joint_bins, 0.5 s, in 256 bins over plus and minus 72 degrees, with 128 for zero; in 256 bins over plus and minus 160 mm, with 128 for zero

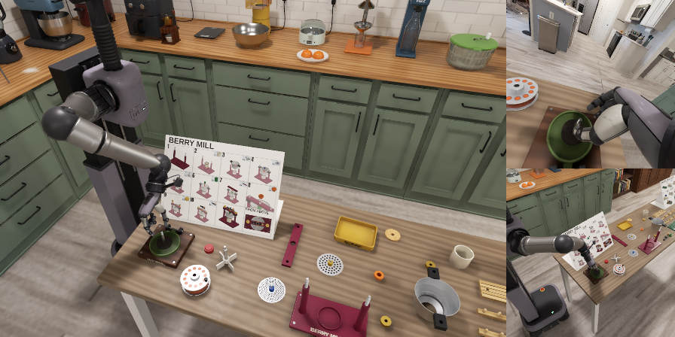R joints 127 50 22 118 63 80 3, 448 -330 101, 41 -12 -91, -28 -96 1, 23, tips 13 15 104, 12 64 105, 5 36 62, -8 34 55. Torso joints 807. Base. Camera 1037 -807 921, -36 68 -64, 89 46 -1

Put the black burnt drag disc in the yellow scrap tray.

128 128 127 132 127 129 131 73 128 128 128 128 128 128 128 128 128 128 128 128 128 128 128 128
